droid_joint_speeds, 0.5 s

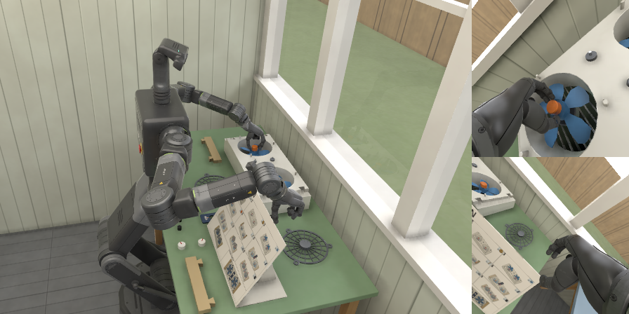R joints 88 111 -68 104 109 -74 -21, 290 -549 1148, 0 0 -100, 97 25 0, 47, tips 15 16 124, 24 77 126, 6 77 125, -10 40 66, -22 39 59. L joints 54 57 -69 107 41 -61 52, 494 258 899, -1 0 -100, -100 6 1, 37, tips 15 -21 124, 23 -73 125, 6 -73 125, -10 -41 64, -22 -40 57. Torso joints 352. Base. Camera -201 -1441 2006, 28 79 -54, 95 -29 6

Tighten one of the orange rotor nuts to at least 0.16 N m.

[0.00, 0.00, 0.00, 0.00, 0.00, 0.00, 0.00, 0.51, 0.000, 0.000, 0.000, 0.000, 0.000, 0.000, 0.000, 0.000, 0.000, 0.000, 0.000, 0.000, 0.000, 0.000, 0.000, -0.01, -0.60, 0.15, -0.28, -0.39, -1.42, 1.55, 0.62, 0.000, 0.000, 0.000, 0.000, 0.000, 0.000, 0.000, 0.000, 0.000, 0.000, 0.000, 0.006, 0.000, 0.000, 0.003, 0.000, 0.000, 0.000, 0.000]
